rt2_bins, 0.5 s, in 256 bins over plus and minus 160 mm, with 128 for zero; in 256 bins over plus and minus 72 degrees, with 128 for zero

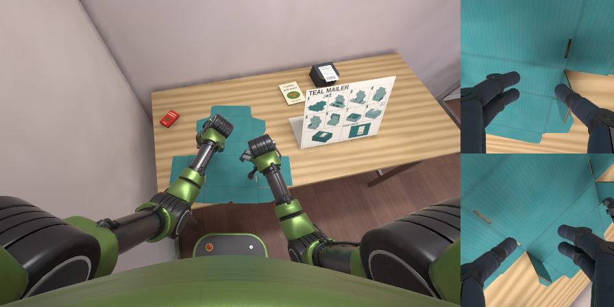R 466 -89 887, 34 31 -89, 47 76 45, 50, tips 0 -34 146, 12 33 147, -12 33 146. L 545 79 874, 15 -12 -98, 0 99 -12, 42, tips 0 30 146, 12 -29 147, -12 -29 147. Base. Head 0 64. Camera 95 -1 1747, 44 0 -90, 0 -100 0

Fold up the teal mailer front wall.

0 46 154 103 142 126 89 153 128 128 128 128 128 128 128 128 128 111 115 77 132 127 129 169 128 129 128 128 128 128 128 128 128 128 128 128 128 128
